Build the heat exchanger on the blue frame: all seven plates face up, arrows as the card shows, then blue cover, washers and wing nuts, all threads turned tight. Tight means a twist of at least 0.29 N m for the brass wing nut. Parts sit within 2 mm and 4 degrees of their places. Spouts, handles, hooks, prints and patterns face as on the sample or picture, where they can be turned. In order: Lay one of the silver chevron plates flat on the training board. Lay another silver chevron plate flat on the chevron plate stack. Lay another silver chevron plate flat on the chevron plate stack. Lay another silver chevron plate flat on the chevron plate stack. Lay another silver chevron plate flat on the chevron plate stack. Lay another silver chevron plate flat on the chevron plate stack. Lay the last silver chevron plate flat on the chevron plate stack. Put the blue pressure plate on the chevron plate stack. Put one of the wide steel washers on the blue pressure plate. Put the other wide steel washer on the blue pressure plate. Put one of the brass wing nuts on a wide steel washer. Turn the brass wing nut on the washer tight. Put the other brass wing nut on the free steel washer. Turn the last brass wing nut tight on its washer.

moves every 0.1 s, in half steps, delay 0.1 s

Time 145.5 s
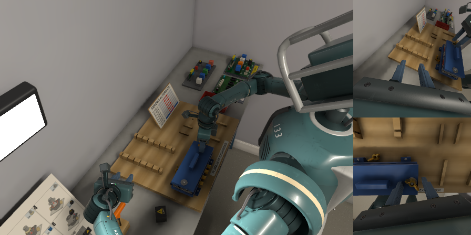C545 R537711422499600500523501597052e597664468 L466696376516556581598500481034e499652270

R500496500500502500500
R502484499497510500500
R500468497495518497500
R497454497493528495500
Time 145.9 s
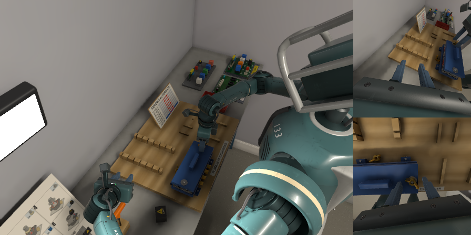C545 R537709422499600498528502596052e597664468 L466696376516556581598500481034e499652270

R492448496492534493461e481464508
R478456492491538492500e474466503
R466468489491538492500e467472494
R453480484489536493500e460470489
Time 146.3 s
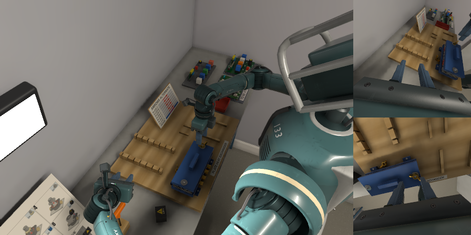C545 R534699420503600492552506585038e593659469 L466696376516556581598500481034e499652270

R442486483489538493500
R438488481491538492500
R439490482491536492500
R445494483491536495500
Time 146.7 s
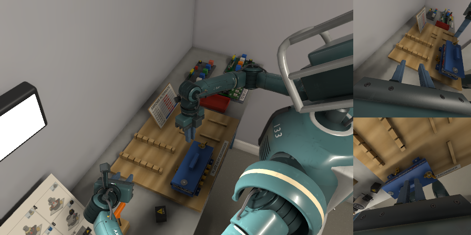C545 R521696417506598483574507567013e583655465 L466696376516556581598500481034e499652270

R451504483491538495500
R465522485491538495500
R479538486492536493500
R491552489491536492500
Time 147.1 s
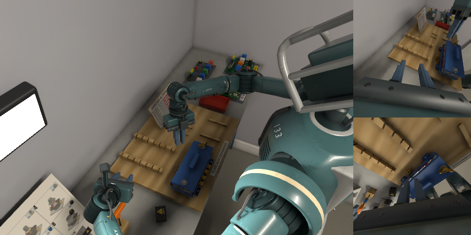C545 R512699413504597475590507543013e577656459 L465696376516556581598500481034e499652270

R497560490489538493500
R498564491491538495500
R499562493492536493500
R499552493492530493500
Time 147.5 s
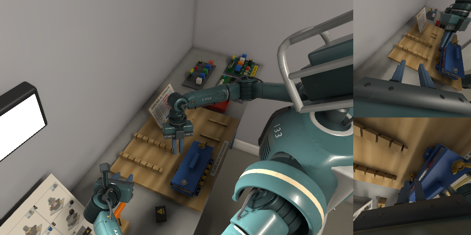C545 R511711411502594467599504516013e580663457 L466696376516556581598500481034e499652270

R501540494495524497500
R500522497
hold
R500498500500500500500
